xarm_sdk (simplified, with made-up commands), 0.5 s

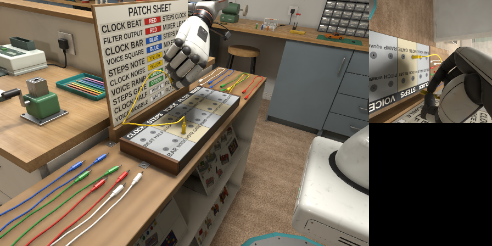R 597 -5 143, 51 33 -80, -64 76 -9, 0, tips 25 53 155, 27 77 157, 9 64 89, -14 61 80, -32 60 73. Base. Camera 234 579 421, 40 -76 -51, -87 -50 6
arm.set_servo_cartesian([597.2, -4.6, 142.9, -173.6, 36.8, -135.8])
arm.set_gripper_position(0)
arm.move_thumb(24.8, 52.8, 155.0)
arm.move_index(26.7, 76.8, 157.1)
arm.move_middle(9.3, 63.9, 89.3)
arm.move_ring(-14.4, 61.2, 79.6)
arm.move_little(-31.7, 59.8, 72.5)
base.move(0.0, 0.0, 0.0)

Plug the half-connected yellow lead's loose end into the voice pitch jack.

arm.set_servo_cartesian([598.0, -4.8, 87.5, -178.8, 34.2, -139.1])
arm.set_gripper_position(1)
arm.move_thumb(24.8, 56.7, 153.0)
arm.move_index(26.6, 72.8, 155.1)
arm.move_middle(9.2, 64.0, 90.0)
arm.move_ring(-14.8, 61.2, 79.3)
arm.move_little(-30.4, 58.9, 72.4)
